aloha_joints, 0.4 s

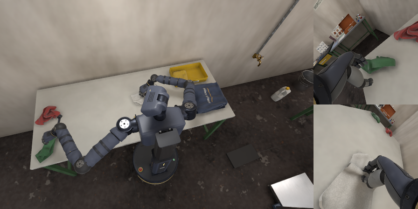R joints 69 28 -84 89 100 -57 -49, 485 2 833, 0 3 -100, -17 98 3, 5, tips 16 39 123, 20 59 125, 4 59 125, -13 55 121, -28 57 109. L joints 94 125 -97 103 45 -70 72, 205 768 953, 1 13 -99, -8 -99 -13, 50, tips 15 -15 124, 21 -79 125, 4 -79 125, -13 -80 122, -28 -81 109. Torso joints 661. Base. Camera -368 184 2170, 47 -18 -87, -28 -96 5
[1.646, 2.175, -1.684, 1.796, 0.784, -1.227, 1.258, 0.52, 0.015, -0.015, 0.124, 0.021, -0.079, 0.125, 0.004, -0.079, 0.125, -0.013, -0.080, 0.122, -0.028, -0.081, 0.109, 1.199, 0.495, -1.464, 1.558, 1.737, -0.995, -0.851, 0.06, 0.016, 0.039, 0.123, 0.020, 0.059, 0.125, 0.004, 0.059, 0.125, -0.013, 0.055, 0.121, -0.028, 0.057, 0.109, 0.661, 0.000, 0.000, 0.000]

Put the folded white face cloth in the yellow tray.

[1.647, 2.175, -1.685, 1.796, 0.783, -1.226, 1.258, 0.52, 0.015, -0.014, 0.124, 0.021, -0.079, 0.125, 0.004, -0.079, 0.125, -0.013, -0.080, 0.122, -0.028, -0.082, 0.109, 1.221, 0.498, -1.453, 1.575, 1.742, -1.017, -0.826, 0.00, 0.016, 0.050, 0.119, 0.021, 0.052, 0.123, 0.004, 0.056, 0.124, -0.013, 0.055, 0.122, -0.028, 0.057, 0.109, 0.661, 0.000, 0.000, 0.000]
